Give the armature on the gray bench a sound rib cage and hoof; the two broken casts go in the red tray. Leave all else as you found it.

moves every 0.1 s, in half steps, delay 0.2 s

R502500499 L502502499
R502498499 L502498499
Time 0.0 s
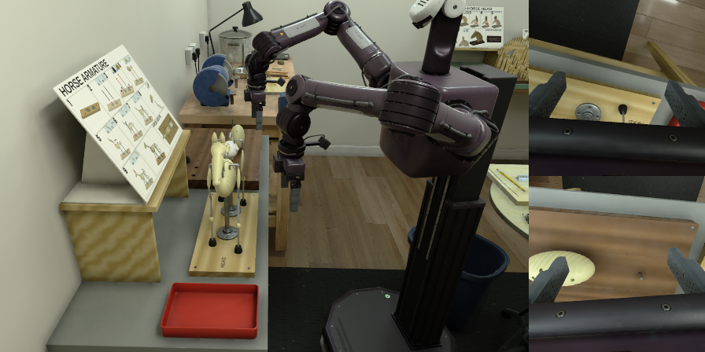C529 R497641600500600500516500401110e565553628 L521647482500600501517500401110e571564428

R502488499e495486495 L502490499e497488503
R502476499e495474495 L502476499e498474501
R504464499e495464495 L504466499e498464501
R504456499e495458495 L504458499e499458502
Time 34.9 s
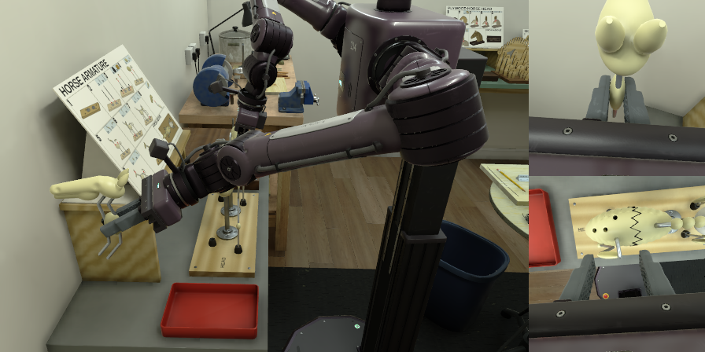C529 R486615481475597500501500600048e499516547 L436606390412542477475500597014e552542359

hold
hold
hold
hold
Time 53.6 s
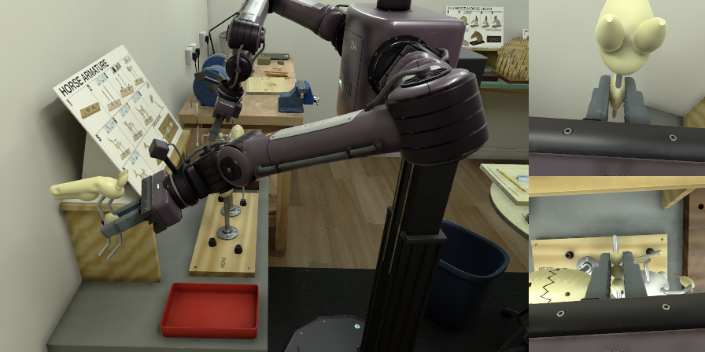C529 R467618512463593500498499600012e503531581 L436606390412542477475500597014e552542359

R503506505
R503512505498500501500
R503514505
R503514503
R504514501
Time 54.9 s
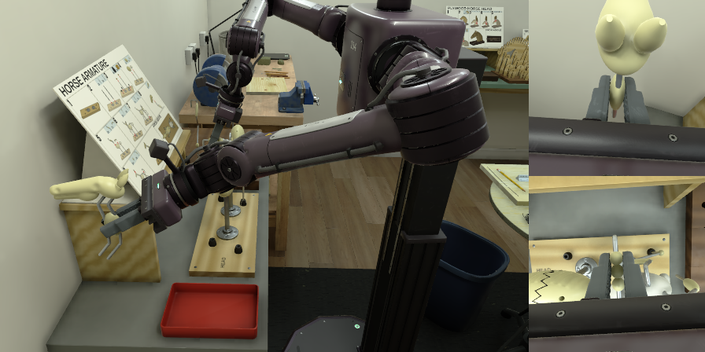C529 R467622513463593499498500600012e503533582 L436606390412542477475500597014e552542359

hold
hold
hold
hold
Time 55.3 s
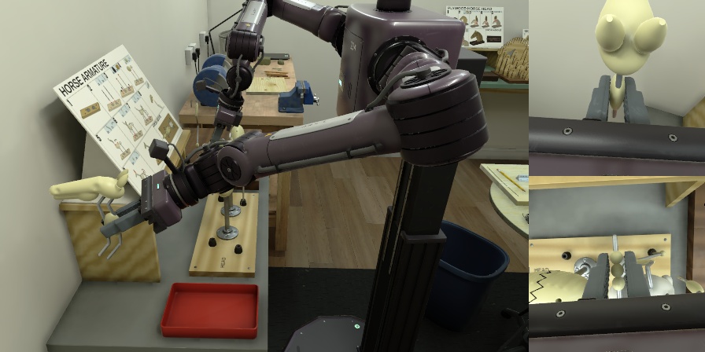C529 R467624512463593499497500600026e502533581 L436606390412542477475500597014e552542359

hold
hold
R510486503500502500500
R516468502500500500505
R521458498499492502500
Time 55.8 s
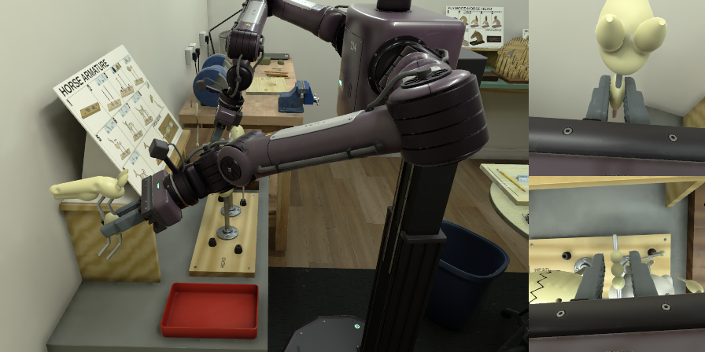C529 R467624513463593499497500600026e502533581 L436606390412542477475500597014e552542359

R524456494498484501511
R519474493498474501500
R507496489497468503514
R506508487497466503500
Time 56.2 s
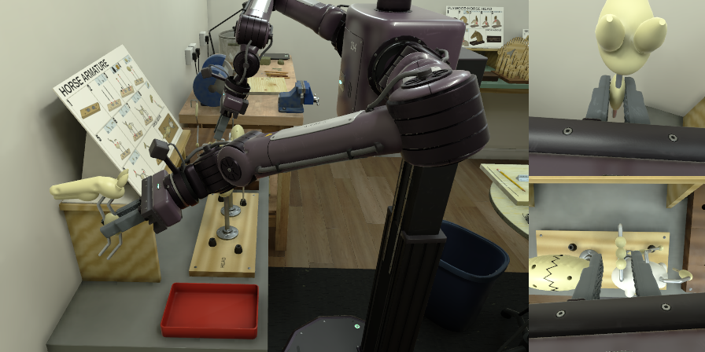C529 R471614511462592495488501599037e505529584 L436606390412542477475500597014e552542359

R506508487496466501507
R506504487496466501500
R506504487497466503506
R508506488497466503500e513508520
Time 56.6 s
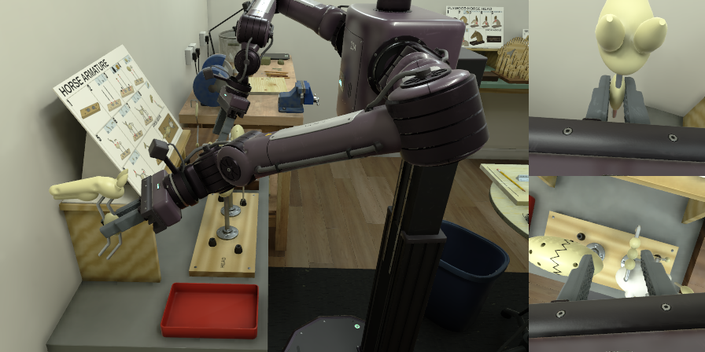C529 R472615508464591481460503592051e510533591 L436606390412542477475500597014e552542359

R509506488495466503507e516506519
R508504488495466503500
R507506489497464503507
R507506489497464503500
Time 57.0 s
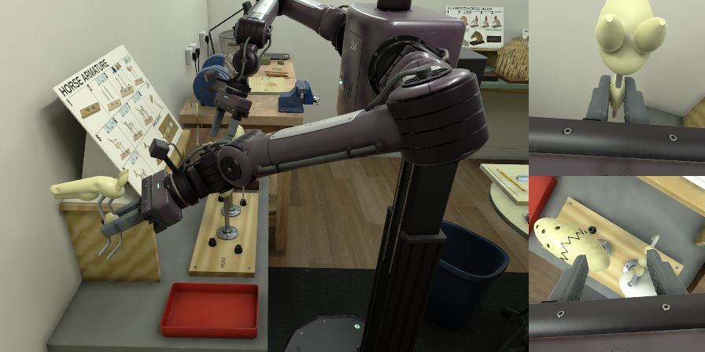C529 R473616504468590470437504578064e513535595 L436606390412542477475500597014e552542359

R508504488495466503506
R508504488496466501500
R509506488498466501507
R509506488497466503500
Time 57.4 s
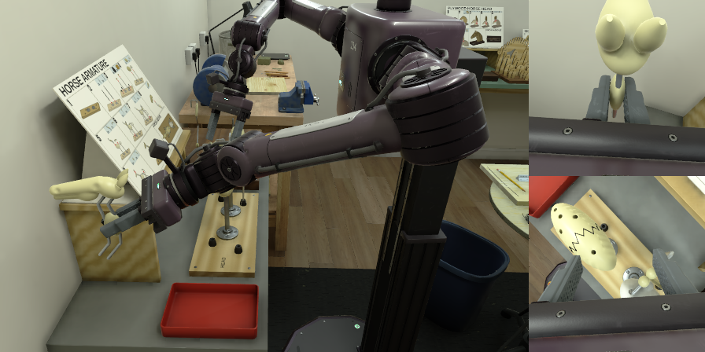C529 R474617502475589461421504561077e514537597 L436606390412542477475500597014e552542359

R509506488495466503507
R509506490495466503500
R509504490497466503506
R509504490498466501500e489492487
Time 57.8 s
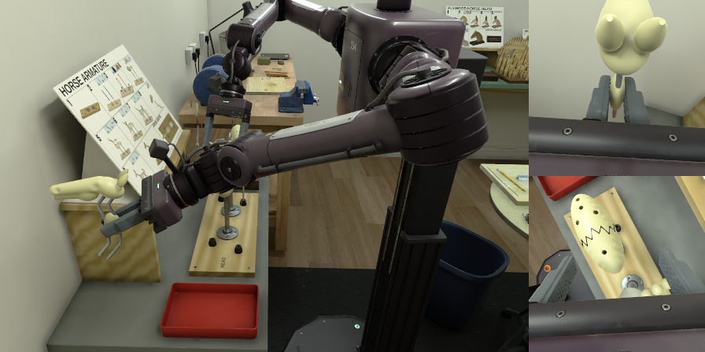C529 R476618498486587453406503534091e515539598 L436606390412542477475500597014e552542359

R509506488498466501506
R510514486497468503500
R509522482497472503500
R507530481498482501500
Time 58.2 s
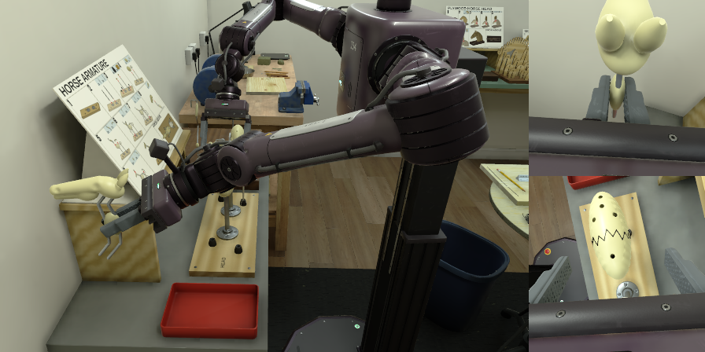C529 R477619496496586449401502512103e513538596 L436606390412542477475500597014e552542359

R505532483
R505520489500498500500
R502506499
hold
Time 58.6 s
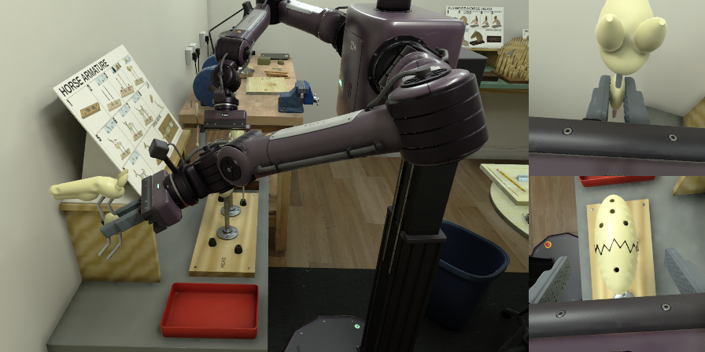C529 R478625492501585448400501500103e509540592 L436606390412542477475500597014e552542359

hold
hold
R503518490500502500489
R503536480499502502475
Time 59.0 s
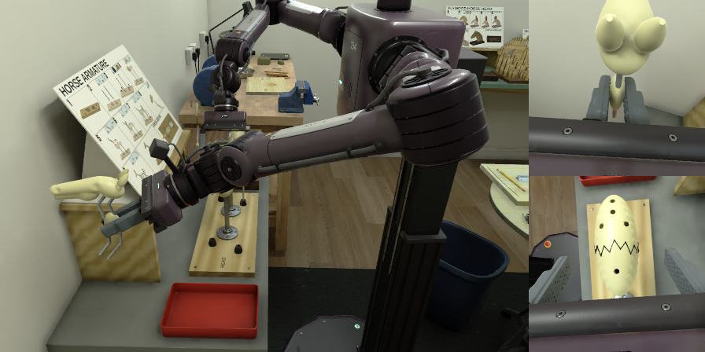C529 R478625492501586448400501500103e508540592 L436606390412542477475500597014e552542359

R503546474501500502500
R501550473501502502500
R502542476
R504530485
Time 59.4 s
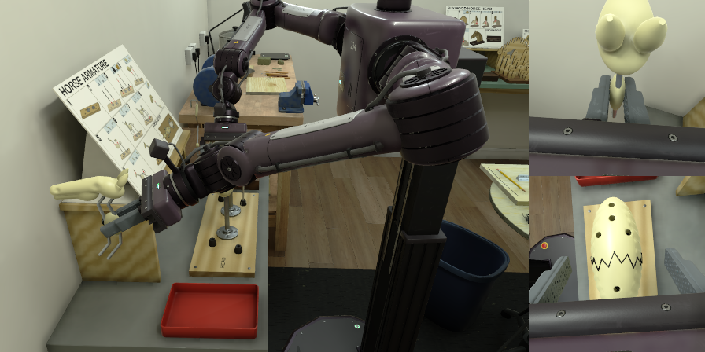C529 R478634486500586449400500501095e503545586 L436606390412542477475500597014e552542359

R504516495
R502506501
hold
R501500502500500500460
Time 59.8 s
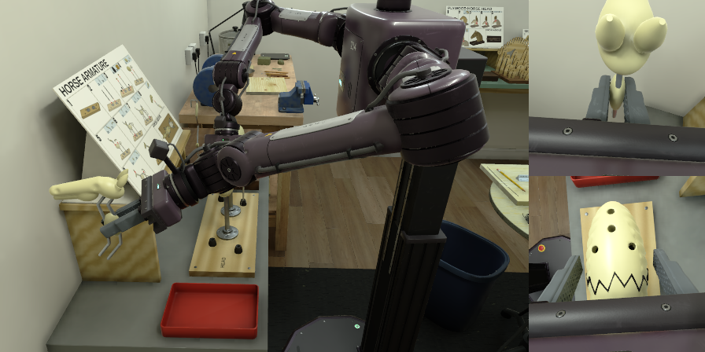C529 R478638483499586449400500502078e501547584 L436606390412542477475500597014e552542359

R501500502500500500460
R503502503500500500460
R503502503500500500460
R503502503500500500460
R501502502500500500490
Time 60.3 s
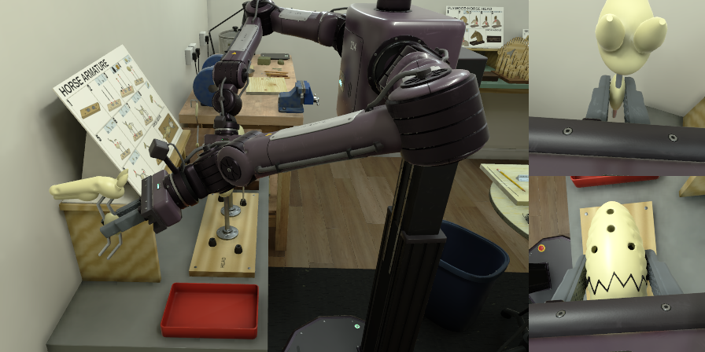C529 R478638483499586449400500502057e501547584 L436606390412542477475500597014e552542359

R501502502500500500490
R503502503500500500490
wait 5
R501486502e499482496
R502472501e502478501
R502460501e505478504
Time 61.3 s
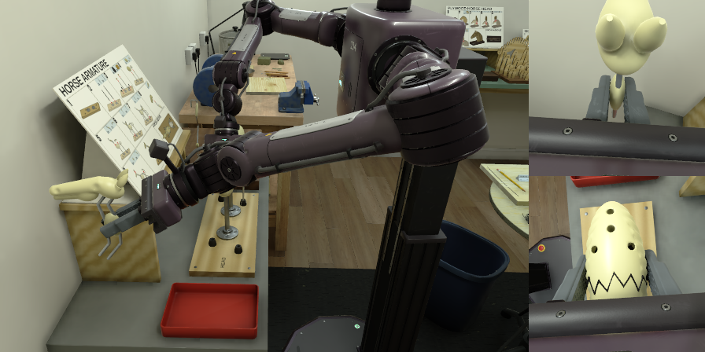C529 R478638484499586449400500502057e501546584 L436606390412542477475500597014e552542359

R503456497
R502458471
R501470442499502502500
R500486417499512502500
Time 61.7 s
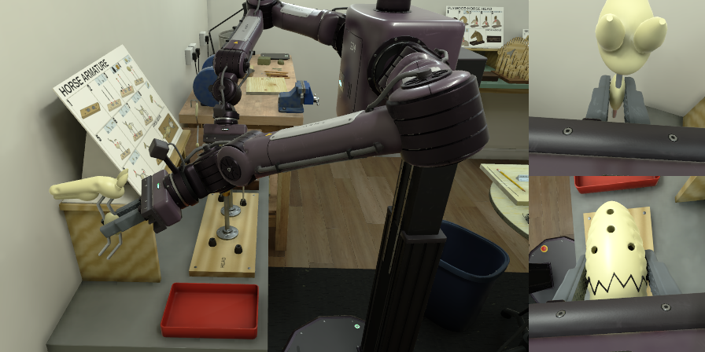C529 R478629481499586449400500502057e501542583 L436606390412542477475500597014e553542359

R500502402500522500500
R499518406500530500500
R498530415498534501500
R499536421498536501500
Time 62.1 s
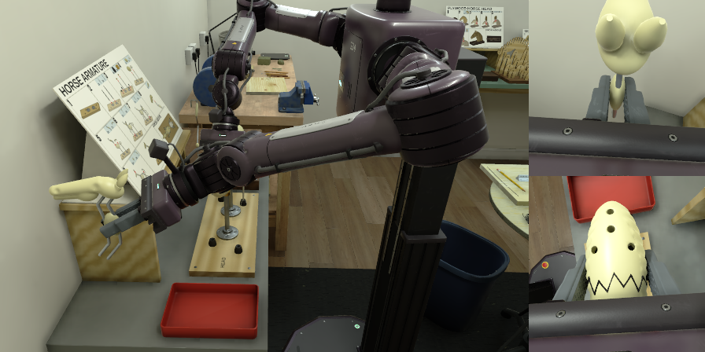C529 R477629461492586450401500517057e493544565 L436606390412542477475500597014e552542359

R498538423498538501500
R499544421499538502500e491532396
R499554419500536500500
R500564423500532500500
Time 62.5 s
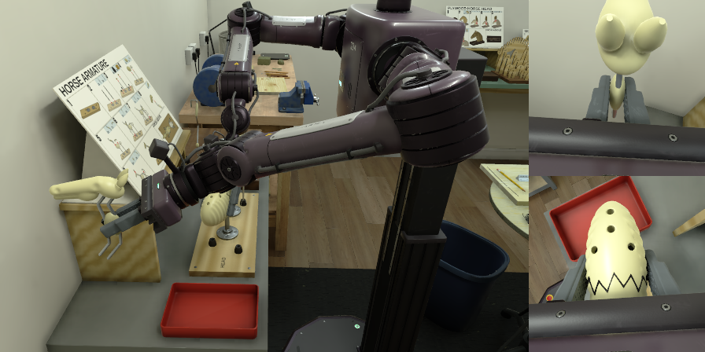C529 R476638442478586454410500543057e490552544 L436606390412542477475500597014e552542359

R500572432499530502500
R500574440498526501500
R501574452498520501500
R501562467499512502500
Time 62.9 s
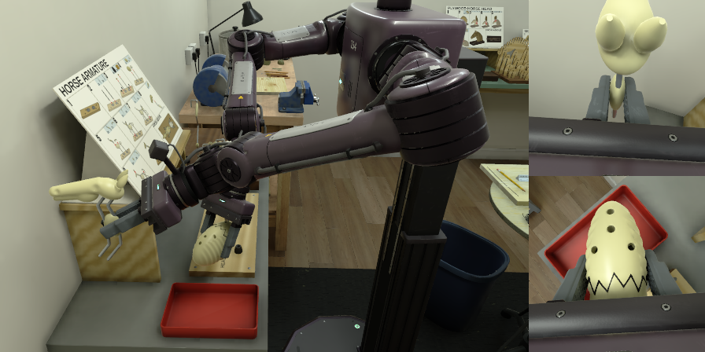C529 R476654425468586460422500563057e494564523 L436606390412542477475500597014e552542359

R499544479499508502500
R500522494
R501506502
hold
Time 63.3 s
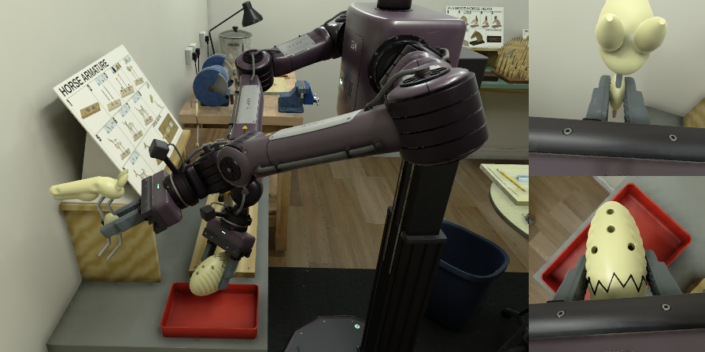C529 R476664419465586462427500568057e498571514 L436606390412542477475500597014e552541359

hold
hold
hold
Re501514502
R504498501e504536516
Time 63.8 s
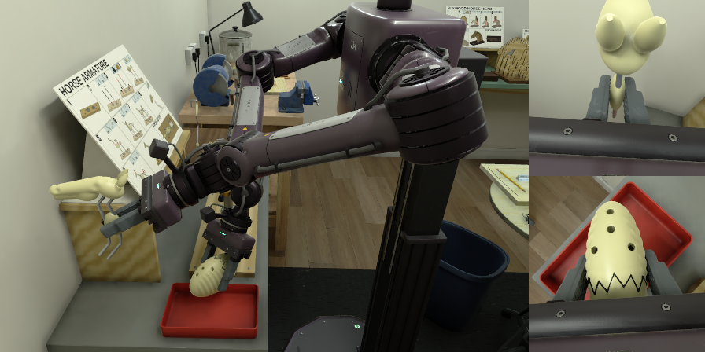C529 R475664420465586462426500568057e498571515 L436606390412542477475500597014e552541359

Re510556524
Re516562525
Re521562522
Re526558518
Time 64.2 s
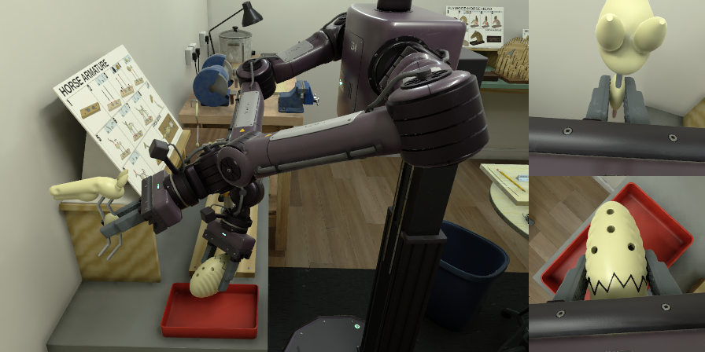C529 R475664419465586462426500568057e500582520 L436606390412542477475500597014e552542359

Re531556515
Re534556513
Re537554510
R501500502e538546506
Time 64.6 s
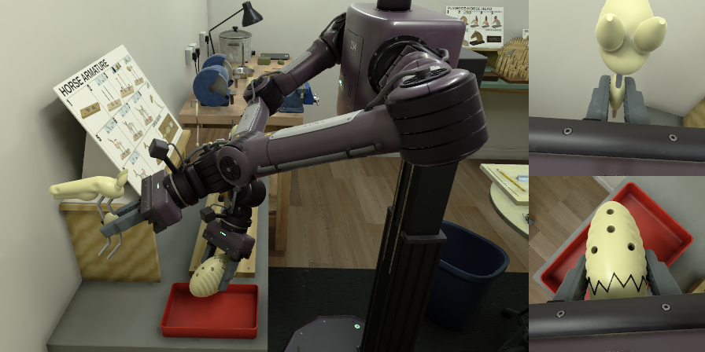C529 R475664420465586462426500568057e507595524 L436606390412542477475500597014e552542359

R498510501e526526497
R497522497
R494534490498500499500
R492542490
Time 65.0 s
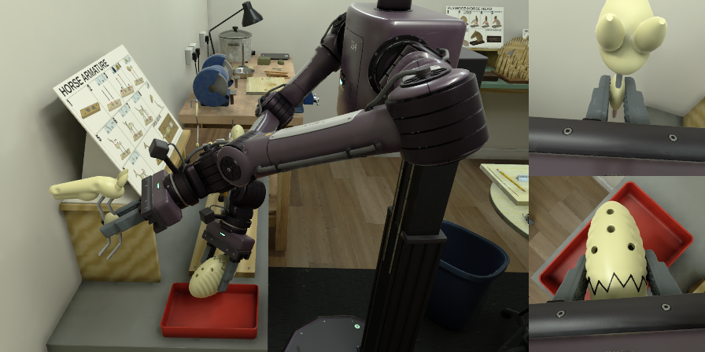C529 R475666419465586462427500568057e513602524 L436606390412542477475500597014e552542359

R495538495
R498530499
R502524501
R503522503500500500517
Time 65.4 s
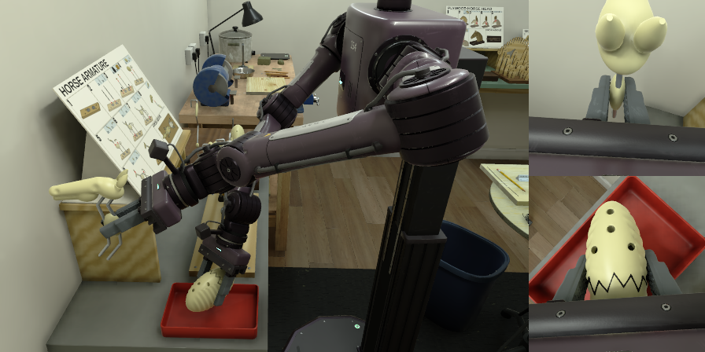C529 R473675417465586462427500568057e514602520 L436606390412542477475500597014e552542359

R503512503
hold
hold
hold
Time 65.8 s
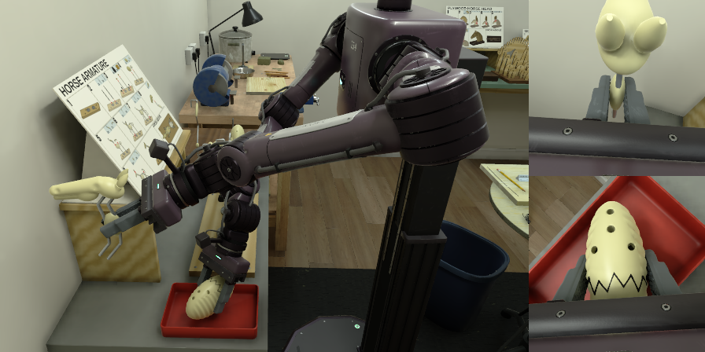C529 R473679417465586462427500568057e515602519 L436606390412542477475500597014e552542359

hold
R501502502
hold
hold
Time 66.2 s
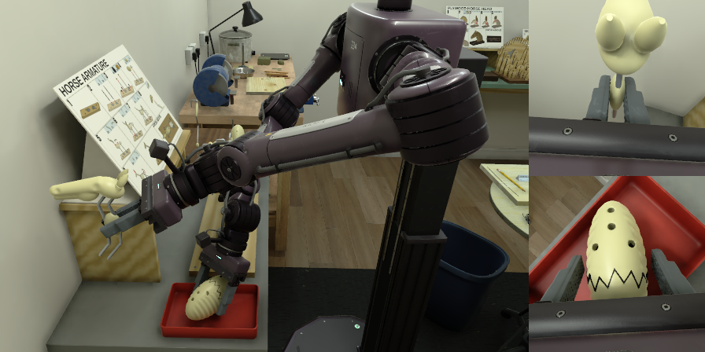C529 R473678417465586462427500568074e515602519 L436606390412542477475500597014e552542359

hold
hold
hold
hold
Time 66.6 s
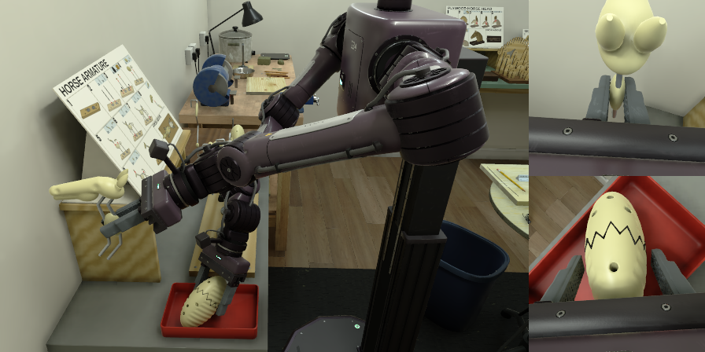C529 R473678417465586462427500568074e515602519 L436606390412542477475500597014e552542359

hold
hold
hold
hold
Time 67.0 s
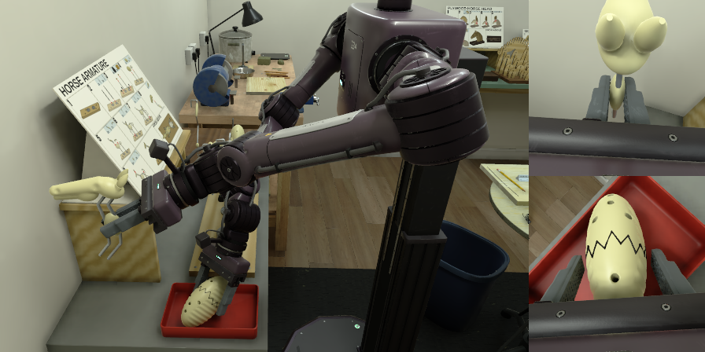C529 R473678417465586462427500568074e515602519 L436606390412542477475500597014e552542359

Re488486492
Re476470487
Re473460484
Re474458481
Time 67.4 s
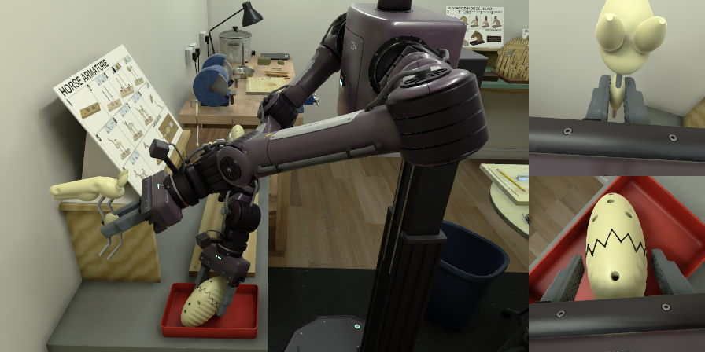C529 R473678417465586462427500568074e512599518 L436606390412542477475500597014e552542359

Re479458480
Re482456476
Re486456475
R503494503e488464482
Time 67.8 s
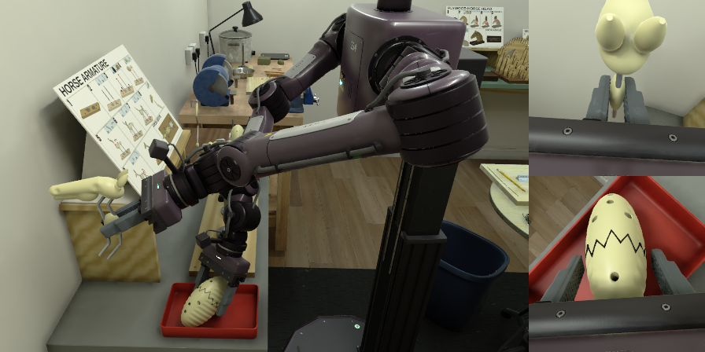C529 R473679417465586462427500568074e507590514 L436606390412542477475500597014e552542359

R507478506e484470498
R509458511
R512436518500502500500
R512422526500506500500
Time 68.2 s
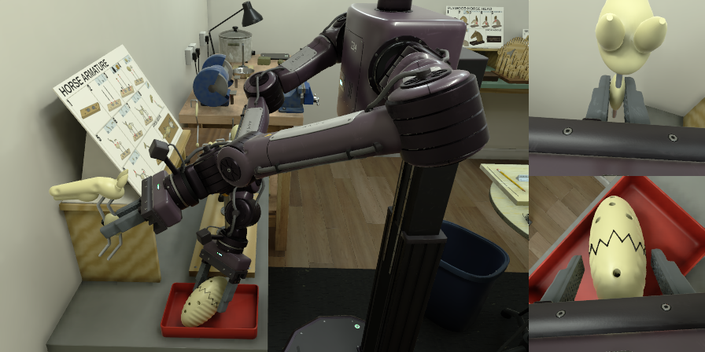C529 R474673418465586462427500568074e503583514 L436606390412542477475500597014e552542359

R510416538500512500500
R507416550500520500500
R505418559500526500500
R503420565502530499500
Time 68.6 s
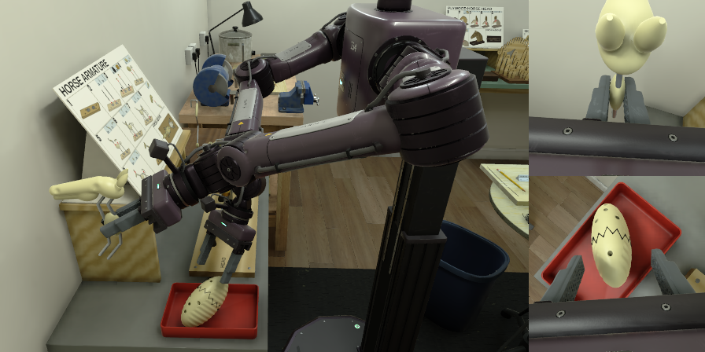C529 R476657424463586464431501573074e498578521 L436606390412542477475500597014e552542359

R502418569502532499500
R502420569502532499500e484454514
R501420571502532499500e479422507
R502424575502534499500e478404511
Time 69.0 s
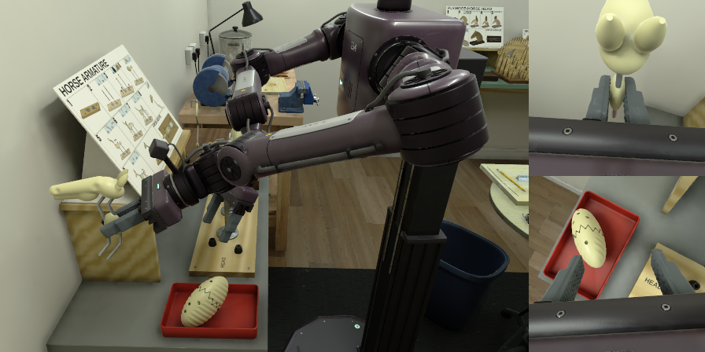C529 R476637440456586475452501588074e493571531 L436606390412542477475500597014e552542359

R503428580501534498500e484382514
R502434585502534499500e496368522
R502440592503534497500e507374527
R503448596501536496500e515392537
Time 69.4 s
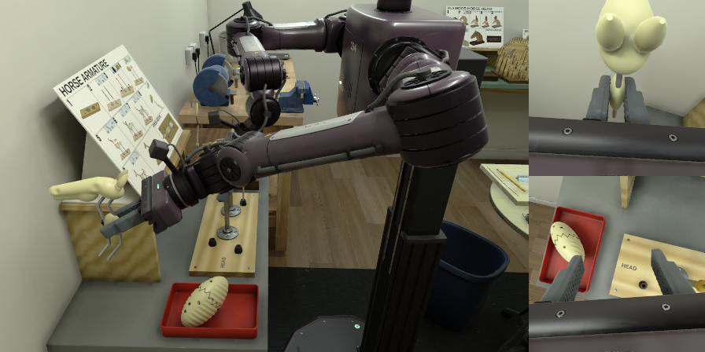C529 R476621457452587487475501597074e490546535 L436606390412542477475500597014e552542359

R501456602501536498500e521406545
R501464604502534499500e526412549
R500474606501534496500e534416551
R500482608501534496500e539422554
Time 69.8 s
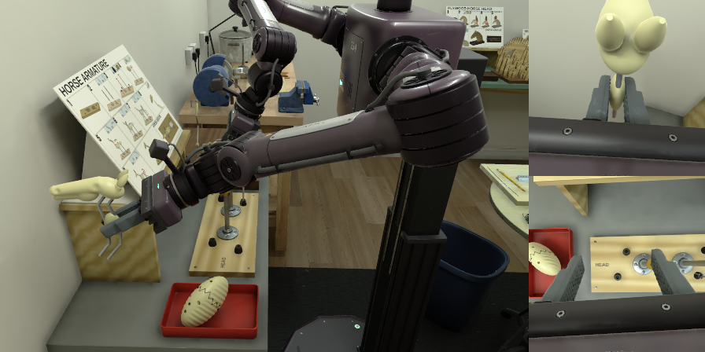C529 R476610479451587500501501600074e495525545 L436606390412542477475500597014e552542359

R499490610501532498500e545430554
R499494610501530498500e550436551
R500498608501530498500e546450552
R500500608499532498500e535478563
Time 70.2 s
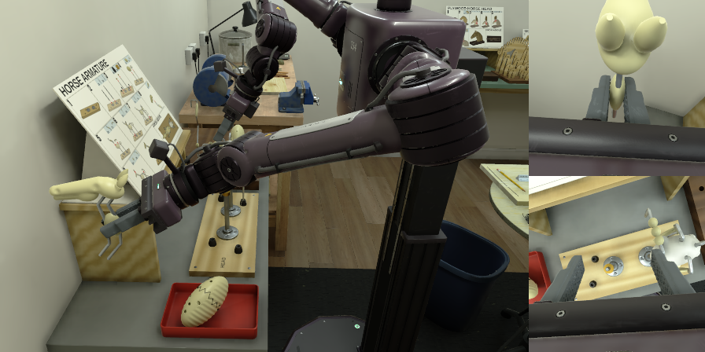C529 R476608499453588510523501597074e502512554 L436606390412542477475500597014e552542359

R499502610499532498500e528500574
R499504612501530498500e527510576
R499506610501530498500e528514572
R500508608501530498503e531518571
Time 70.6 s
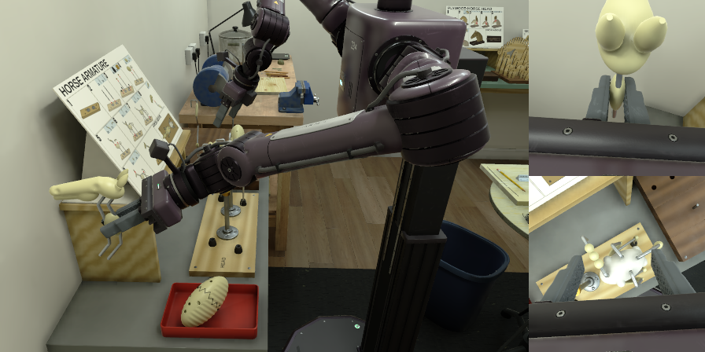C529 R475607526459589521548501588074e512507573 L436606390412542477475500597014e552542359

R502512606501532498500e532522567
R504518607501532498504e533526563
R503522604500532500500e533530561
R503528602500532500508e531534554
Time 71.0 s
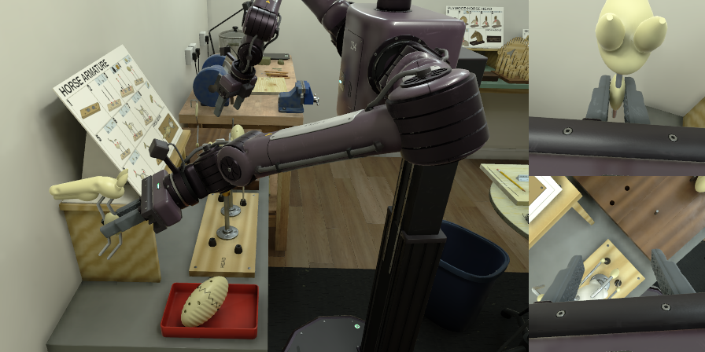C529 R475610550467590530568500574074e520512589 L436606390412542477475500597014e552542359

R503534602500532500500e530536550
R504540601500532500504
R505544597498534499500e526550542
R506550593498534499506e524560542
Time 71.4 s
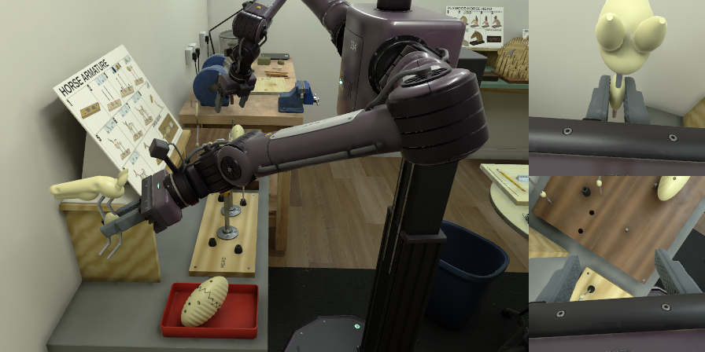C529 R475617572476590536584500555086e527521601 L436606390412542477475500597014e552542359

R509556589500532500500e520560534
R509560588500532500505e516552525
R508560583500532500500e517546521
R507560583498532499506e512550516
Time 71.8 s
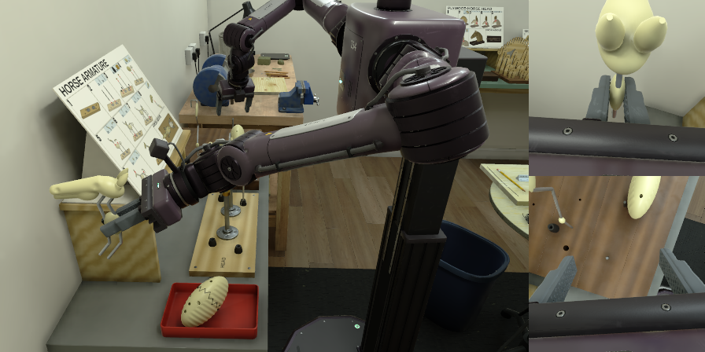C529 R476629592487591540595500531097e533534609 L436606390412542477475500597014e552542359

R507562583498532499500e509550513
R508562579500528500503e508548510
R506560568500524500500e501540504
R506556553500518500500e498528499
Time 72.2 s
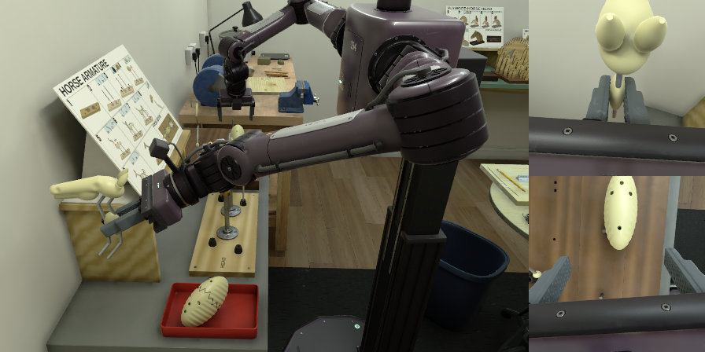C529 R477641609496591541599500510106e536542612 L436606390412542477475500597014e552542359

R503546534499508502500e494518498
R504532518e494512500
R503514505e496508501
Re496504501
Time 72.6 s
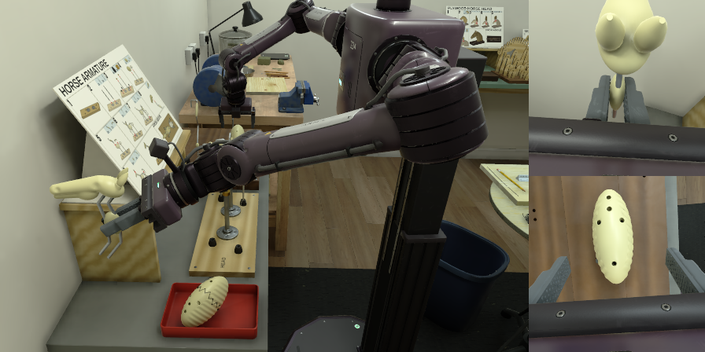C529 R478653620501591541600499499106e536550613 L436606391412542477475500597014e552542359

hold
hold
hold
hold
R501502498
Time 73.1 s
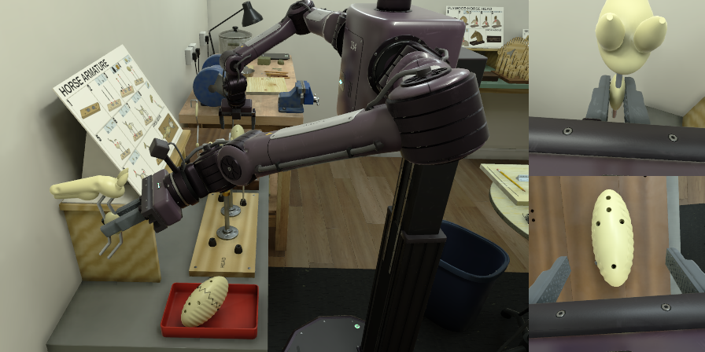C529 R478654620500591541600500500106e537551613 L436606390412542477475500597014e552542359

R501502496
hold
hold
R500514506500500500493
R500528515500500500481e491514495 Le496500501
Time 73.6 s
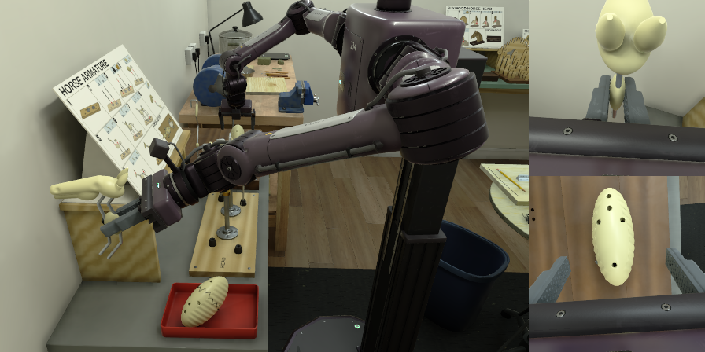C529 R478654619500591541600500500106e536551613 L436606390412542477475500597014e552542359

R500542523e489520493
R499550527500500500480e488524492
R498548524
R501544521501500502500
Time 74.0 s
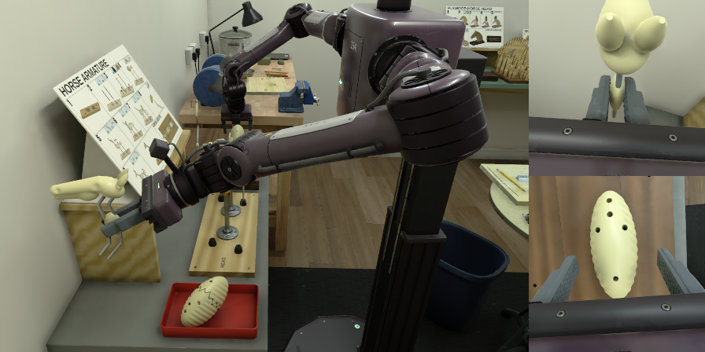C529 R478661623501591541600499500081e535553612 L436606390412542477475500597014e552542359

R500534515
R502524509
R503514505
hold
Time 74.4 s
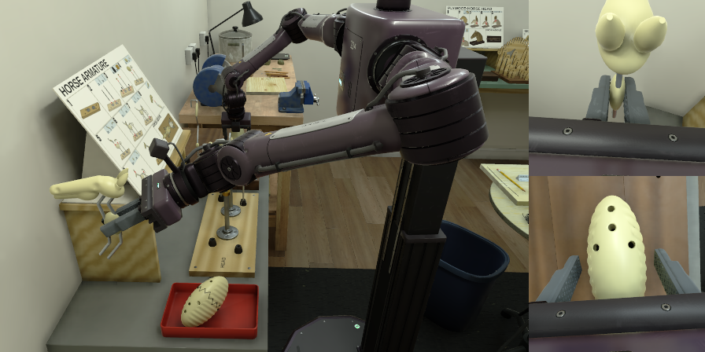C529 R477669627500591541600500500080e532557611 L436606390412542477475500597014e552542359

hold
R502500499500500500460
R502500499500500500460
R502500499500500500460
hold
R502500501
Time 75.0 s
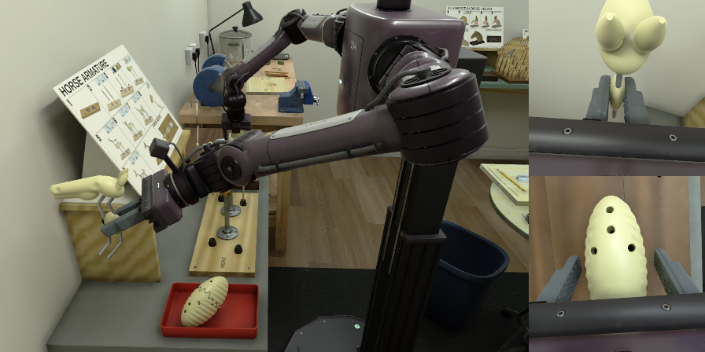C529 R477670628500591541600500500080e532558611 L436606390412542477475500597014e552542359

R502500501500500500460
R502500501500500500490
R502500501500500500490
R502500501500500500490
hold
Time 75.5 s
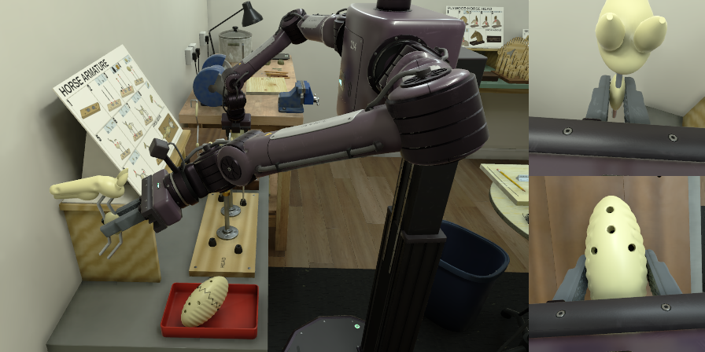C529 R477670628500591541600500500057e532558611 L436606390412542477475500597014e552542359

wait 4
R502486499
R502472499
R502462499
R502456499
